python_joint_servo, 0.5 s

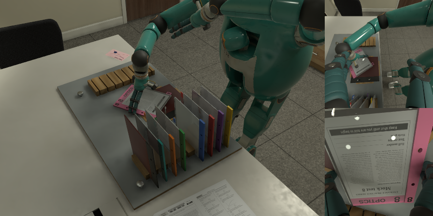R joints 54 45 -46 91 60 -91 19, 485 -214 17, 0 1 -100, 89 46 0, 126, tips 0 -97 130, 12 96 133, -12 96 133. L joints 131 56 -93 120 -44 31 -114, 321 -101 387, -9 -71 -70, -99 13 0, 126, tips 0 75 145, 12 -74 147, -12 -74 147. Torso joints 467. Base. Camera 1027 722 947, -42 -61 -67, -82 58 0
right.servo_j([0.948, 0.786, -0.794, 1.580, 1.053, -1.595, 0.329])
right.gripper.move(0.126)
right.move_thumb(0.000, -0.097, 0.130)
right.move_index(0.012, 0.096, 0.133)
right.move_middle(-0.012, 0.096, 0.133)
left.servo_j([2.285, 0.976, -1.627, 2.094, -0.761, 0.549, -1.993])
left.gripper.move(0.126)
left.move_thumb(0.000, 0.075, 0.145)
left.move_index(0.012, -0.074, 0.147)
left.move_middle(-0.012, -0.074, 0.147)
torso.move(0.467)
base.move(0.000, 0.000, 0.000)

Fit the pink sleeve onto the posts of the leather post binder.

right.servo_j([0.877, 0.836, -0.791, 1.743, 1.050, -1.606, 0.503])
right.move_thumb(0.000, -0.096, 0.131)
right.move_index(0.012, 0.095, 0.133)
right.move_middle(-0.012, 0.094, 0.133)
left.servo_j([2.284, 0.976, -1.627, 2.094, -0.761, 0.549, -1.994])
